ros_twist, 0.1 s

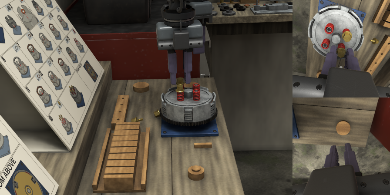R 309 -201 120, 0 0 -100, 26 -97 0, 17. L 357 -20 108, 0 0 -100, 100 9 0, 21. Base. Camera 374 922 468, 6 -92 -40, -100 -4 -5

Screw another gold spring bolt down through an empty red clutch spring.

right_twist: {linear: {x: 0.000, y: 0.000, z: 0.000}, angular: {x: 0.00, y: 0.00, z: 0.00}}
right_gripper: {position: 0.017}
left_twist: {linear: {x: 0.003, y: 0.001, z: 0.000}, angular: {x: 0.01, y: -0.04, z: 0.04}}
left_gripper: {position: 0.000}
cmd_vel: {linear: {x: 0.000, y: 0.000}, angular: {z: 0.00}}
